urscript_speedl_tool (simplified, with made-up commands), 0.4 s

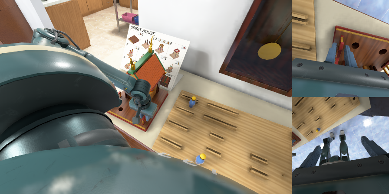R 375 175 29, 0 100 0, 66 0 -75, 110. L -5 560 366, 6 99 10, -88 0 48, 22. Base. Head 49 49. Camera 630, 0 75 66, 100 0 0

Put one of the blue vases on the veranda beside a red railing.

right: speedl(in_tool([0.000, 0.000, 0.000, 0.00, 0.00, 0.00]), a=5)
right: rq_move(0)
left: speedl(in_tool([0.006, -0.042, -0.078, 0.03, 0.00, 0.19]), a=5)
left: rq_move(134)
set_base([0.000, 0.000, 0.000])
set_head([0.00, 0.00])
